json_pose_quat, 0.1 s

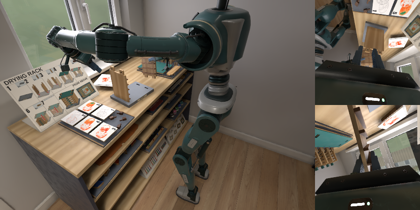R 441 -91 204, 88 -16 -45, 26 95 17, 20. L 475 342 308, -8 -57 -82, 99 -14 0, 28. Base. Camera -155 846 654, 41 -69 -60, -87 -50 -2
{"right": {"position": [0.441, -0.091, 0.204], "rotation": [0.522, 0.157, 0.838, 0.002], "gripper": 0.020}, "left": {"position": [0.475, 0.342, 0.308], "rotation": [0.198, 0.719, 0.627, -0.227], "gripper": 0.028}, "base": [0.000, 0.000, 0.000]}

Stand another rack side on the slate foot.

{"right": {"position": [0.445, -0.049, 0.181], "rotation": [0.572, 0.105, 0.813, -0.015], "gripper": 0.000}}
